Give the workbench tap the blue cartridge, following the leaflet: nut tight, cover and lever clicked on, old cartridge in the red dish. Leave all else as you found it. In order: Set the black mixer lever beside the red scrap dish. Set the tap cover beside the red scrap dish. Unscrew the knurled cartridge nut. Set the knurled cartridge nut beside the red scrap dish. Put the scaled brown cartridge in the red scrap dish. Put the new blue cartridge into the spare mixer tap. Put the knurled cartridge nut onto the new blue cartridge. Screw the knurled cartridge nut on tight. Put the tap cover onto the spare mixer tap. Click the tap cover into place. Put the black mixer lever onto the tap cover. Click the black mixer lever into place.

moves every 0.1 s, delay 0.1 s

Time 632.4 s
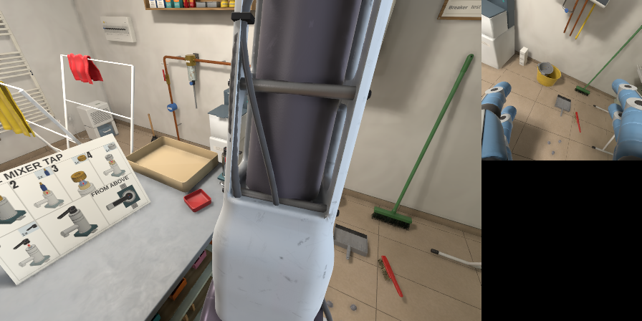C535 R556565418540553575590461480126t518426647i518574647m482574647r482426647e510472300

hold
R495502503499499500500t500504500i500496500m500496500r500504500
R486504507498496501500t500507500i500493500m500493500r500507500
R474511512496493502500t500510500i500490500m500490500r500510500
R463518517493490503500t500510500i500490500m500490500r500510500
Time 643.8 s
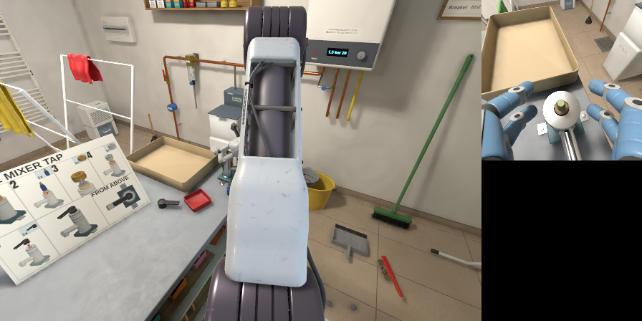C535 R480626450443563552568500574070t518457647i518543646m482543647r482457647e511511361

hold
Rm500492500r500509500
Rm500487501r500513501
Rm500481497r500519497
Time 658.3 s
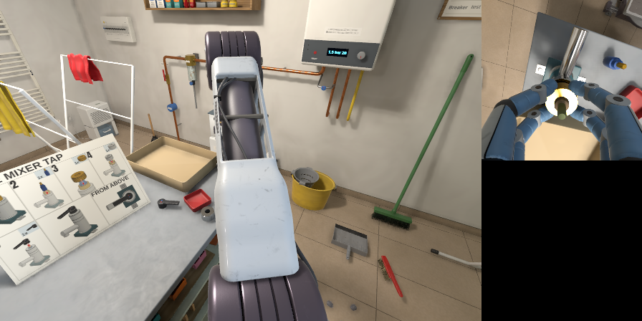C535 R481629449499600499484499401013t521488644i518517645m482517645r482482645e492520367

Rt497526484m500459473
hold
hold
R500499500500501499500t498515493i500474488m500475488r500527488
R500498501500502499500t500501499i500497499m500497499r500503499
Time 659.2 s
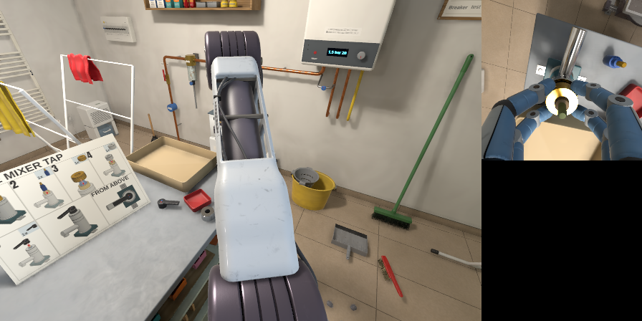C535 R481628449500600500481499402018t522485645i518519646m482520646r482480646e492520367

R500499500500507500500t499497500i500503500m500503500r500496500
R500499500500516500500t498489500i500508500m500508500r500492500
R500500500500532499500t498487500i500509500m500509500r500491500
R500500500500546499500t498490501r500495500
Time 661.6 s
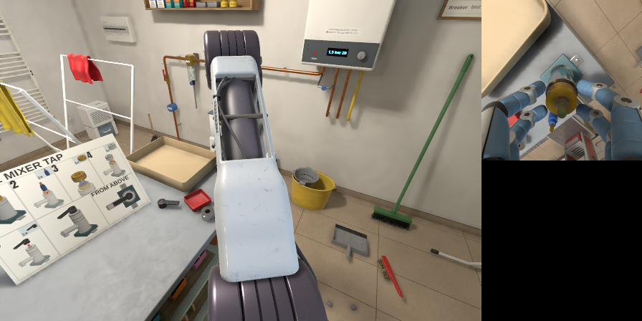C535 R481628449501600500599499513039t518472646i518528647m482528647r482472646e492520367

R500501500500554499500
R500500500501554500500
R500500500501555500500
R500500500500552499500
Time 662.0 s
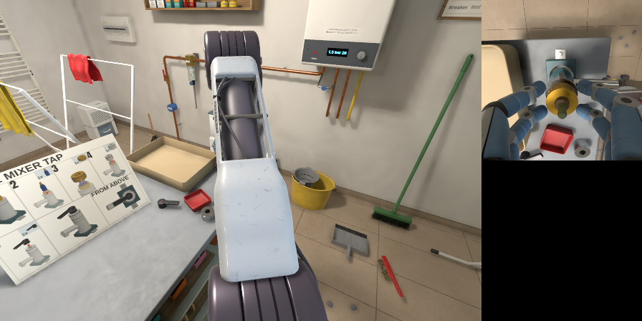C535 R481628449500600500576500435039t518472646i518528647m482528647r482472646e492520367

R500500500499540499500
R500500499500525500500
R500500500500512500500
R500500500500504500500
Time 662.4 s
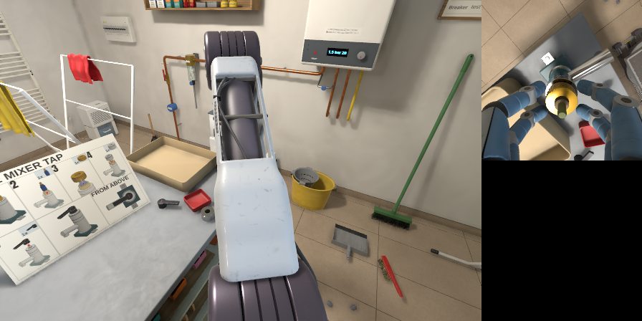C535 R481628449500600499543499410039t518472646i518528647m482528647r482472646e492520367

hold
hold
R500500500500499500500t500501500i500498500m500498500
R500500500500498500500t500505500i500494500m500494500r500504501
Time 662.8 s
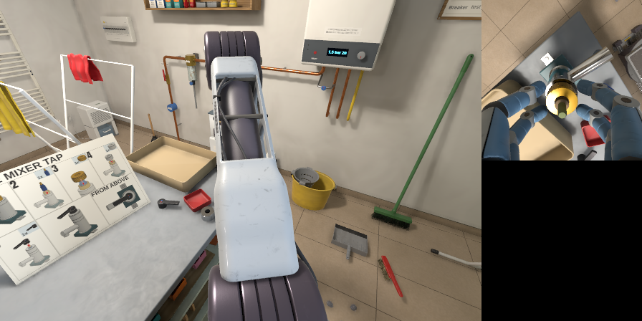C535 R481628449500600499543499410039t518472646i518528647m482527647r482472646e492520367

Rt500508500i500491500m500491500r500508501
R500500500500497500500t500510500m500493500r500511500
R500500500500492500500t500505500i500494500m500495500r500505500
R499500500500484500500t500499500i500499500m500500499r500505500
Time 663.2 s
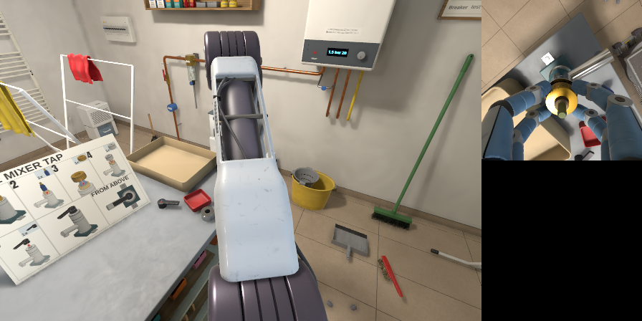C535 R481628449501600499549499413024t519480647i518521647m482521647r482479647e492520367

R500500500500468500500t500512495i500481492m500481492r500518493
R500500500500453501500t500524488i500465481m500465482r500534482
R500500500500447501500t500532482i500454470m500456472r500543471
R500499500500445500500t499530483i500456472m500458474r500542473
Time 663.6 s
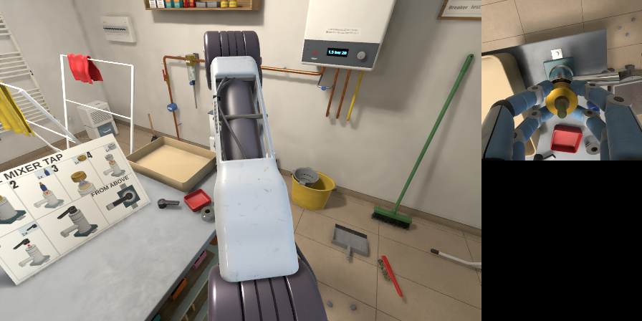C535 R481628448500600500591499458018t520483645i518518646m482516645r482483645e492520367

R500499501500445500500t498530483i500456471
R500499501500445501500r500542473
R500499501500445501500t498529484m500459474
R500499501500446501500
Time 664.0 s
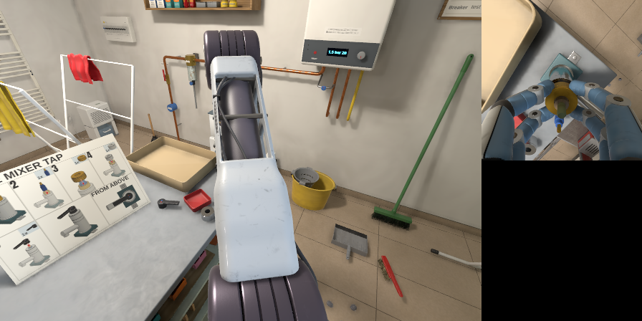C535 R481628448501600500592499539018t520484645i518517646m482516645r482483645e492520367

R499499501500446501500
R499499501500445501500
R499499500500445501500
R499499500500445501500
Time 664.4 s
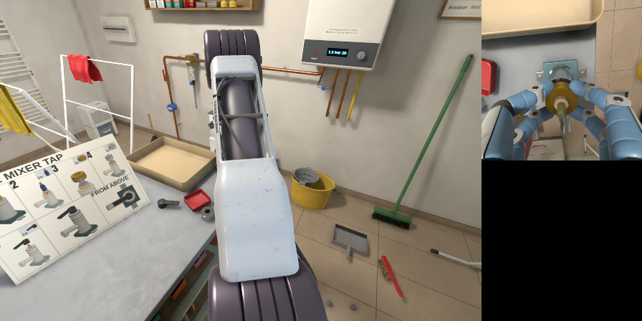C535 R481628449500600501534499594018t520484645i518517646m482516645r482483645e492519366

R499499500499445501500
R499499500499446501500
R499499500500446501500
R499499500500445501500
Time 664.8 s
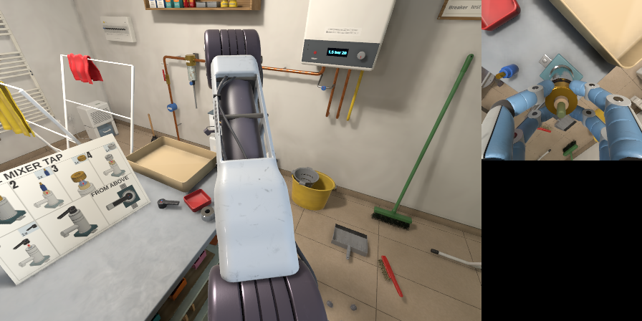C535 R481628449500600501463499593018t520484645i518517646m482516645r482483645e492520366

R500499500499445500500
R500499500499445500500i501457472m501460475r501542474
R500499500499445501500
R500499500499446501500
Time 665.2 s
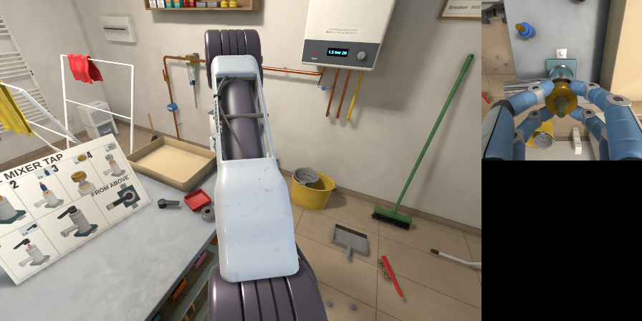C535 R481628449499600501403499525018t520484645i518517646m482516645r482483645e492520367

R500499500500446500500i501457472m501460475r501541474
R500499500500445500500
R500499500499445500500i501457472m501460475r501541474
R500499500499445500500i501457472m501460475r501541474
